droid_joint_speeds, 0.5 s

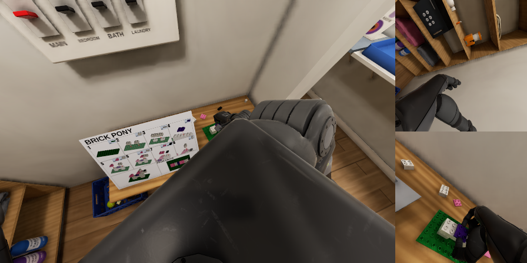R joints -40 18 24 124 24 -52 14, 227 -395 782, 2 6 -100, 94 -33 0, 16, tips 17 24 107, 17 66 108, 6 45 63, -10 43 56, -22 42 51. L joints 11 37 -9 122 -16 -62 163, 533 357 1128, 97 -21 14, -25 -88 40, 96, tips 15 12 123, 21 -106 124, 4 -106 125, -13 -107 122, -28 -104 102. Torso joints 364. Base. Head -44 62. Camera 36 -43 1437, 34 -33 -88, -69 -72 0

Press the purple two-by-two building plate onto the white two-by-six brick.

[0.00, 0.00, 0.00, 0.00, 0.00, 0.00, 0.00, 0.84, 0.001, -0.010, 0.005, -0.002, 0.021, 0.009, 0.000, 0.000, 0.000, 0.000, 0.000, 0.000, 0.000, 0.000, 0.000, 0.00, 0.00, 0.00, 0.00, 0.00, 0.00, 0.00, 0.00, 0.000, 0.000, 0.000, 0.000, 0.000, 0.000, 0.000, 0.000, 0.000, 0.000, 0.000, 0.000, 0.000, 0.000, 0.000, 0.000, 0.000, 0.000, 0.000, 0.00, 0.00]
